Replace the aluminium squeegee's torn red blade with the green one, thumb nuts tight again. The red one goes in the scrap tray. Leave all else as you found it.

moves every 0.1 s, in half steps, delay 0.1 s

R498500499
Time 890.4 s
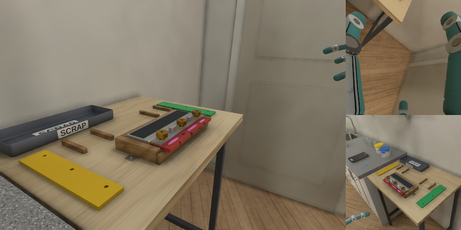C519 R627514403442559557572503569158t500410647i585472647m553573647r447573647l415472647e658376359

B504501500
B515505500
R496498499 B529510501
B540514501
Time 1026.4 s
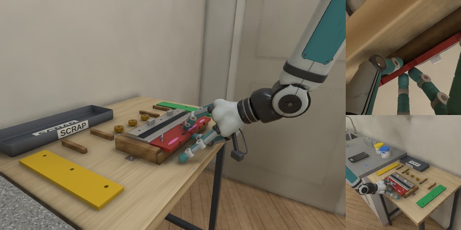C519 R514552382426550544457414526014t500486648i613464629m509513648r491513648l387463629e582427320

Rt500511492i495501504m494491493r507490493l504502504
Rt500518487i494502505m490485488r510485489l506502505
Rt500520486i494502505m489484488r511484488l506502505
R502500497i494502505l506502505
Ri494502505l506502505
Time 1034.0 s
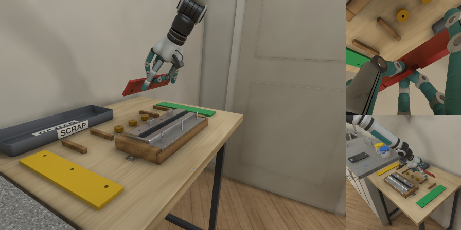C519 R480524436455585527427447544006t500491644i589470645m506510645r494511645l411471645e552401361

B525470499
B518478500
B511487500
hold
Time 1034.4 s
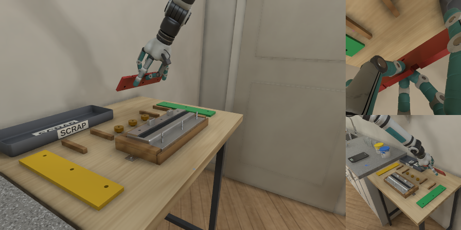C519 R473524449455585527427448544006t500491644i589470645m506510645r494511645l411471645e547401372

hold
hold
hold
hold
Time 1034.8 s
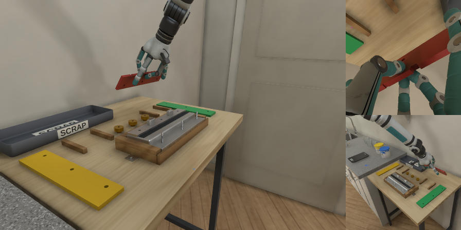C519 R473523450455585527427447544006t500491644i589470645m506510645r494511645l411471645e546401373

hold
hold
hold
R488498485
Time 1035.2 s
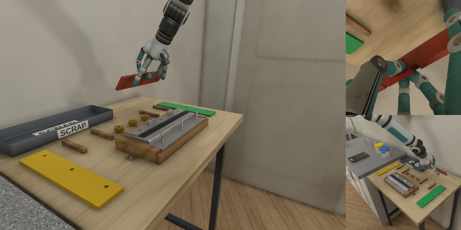C519 R473524451455585527427447544006t500491644i589470645m506510645r494511645l411471645e546402373

R470500470
R452502453
R440502443
R429502433500498500500
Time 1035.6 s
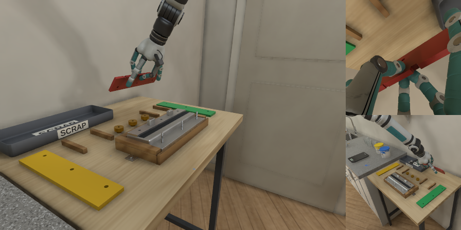C519 R467525445455585527427447544006t500491644i589470645m506510645r494511645l411471645e542402371

R421502428498498499500m487487488r513486487
R416504424
R416504425
R417504426501500498500
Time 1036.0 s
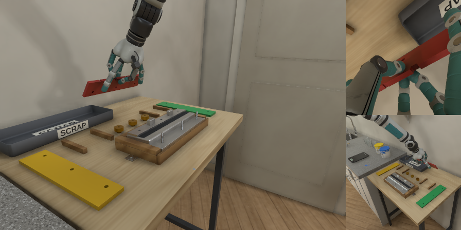C519 R449526430455586526426448544006t500491644i589470645m505511645r494511645l411471645e533404363

R417504426
R416502425500498500500
R417504426
R421506428
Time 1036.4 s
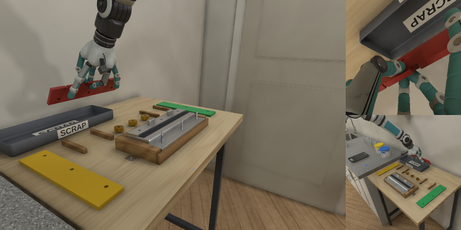C519 R430528414456586526425449543006t500491644i589470645m505511645r494511645l411471645e524409355

R427512432498500499500
R447526450
R468540469
R486540486
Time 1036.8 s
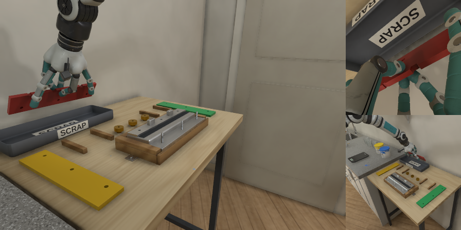C519 R414533399457587525425450543006t500491644i589470645m506511645r494511645l411471645e515420347

R496528495
R503514499
R503502499
hold
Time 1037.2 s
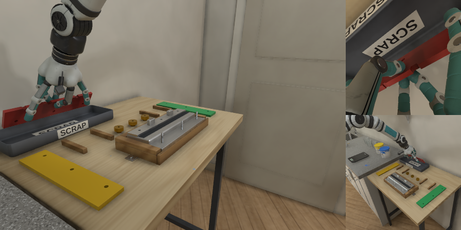C519 R412539398457587525425450543006t500491644i589470645m506511645r494511645l411471645e514424347

hold
R503512499
R503526499
R504534501
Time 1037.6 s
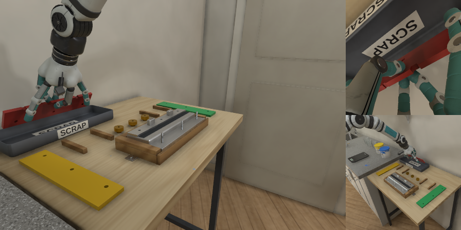C519 R412540398457587525425450543006t500491644i589470645m505511645r494511645l411471645e513425347

R502530501
R504528501
R503522499
R503512499
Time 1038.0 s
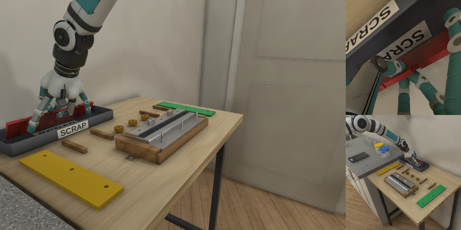C519 R412548398457587525425450543006t500491644i589470645m505511645r494511645l411471645e512432348

hold
hold
Rt500510494m490490492r510490492
Rt500503498m497496497r504496497
